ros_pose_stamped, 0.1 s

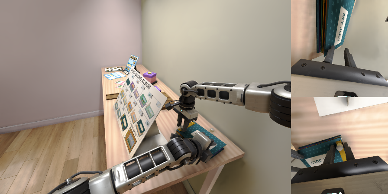R 564 -232 849, 0 0 -100, 94 35 0, 29. L 432 -300 857, 35 -82 -46, 18 -42 89, 30. Base. Camera 130 -8 1277, 87 -8 -49, -9 -100 0
right_pose: {position: {x: 0.5644, y: -0.2324, z: 0.8490}, orientation: {x: -0.571, y: -0.821, z: 0.002, w: 0.002}}
right_gripper: {position: 0.0289}
left_pose: {position: {x: 0.4319, y: -0.2998, z: 0.8573}, orientation: {x: 0.837, y: 0.169, z: 0.104, w: 0.510}}
left_gripper: {position: 0.0301}
base: {forward: 0.0000, left: 0.0000, turn_left: 0.000}

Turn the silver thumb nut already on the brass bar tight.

right_pose: {position: {x: 0.5655, y: -0.2323, z: 0.8491}, orientation: {x: -0.360, y: -0.933, z: 0.001, w: 0.001}}
left_pose: {position: {x: 0.4329, y: -0.2987, z: 0.8536}, orientation: {x: 0.840, y: 0.170, z: 0.104, w: 0.505}}
left_gripper: {position: 0.0304}
base: {forward: -0.0001, left: 0.0000, turn_left: 0.000}
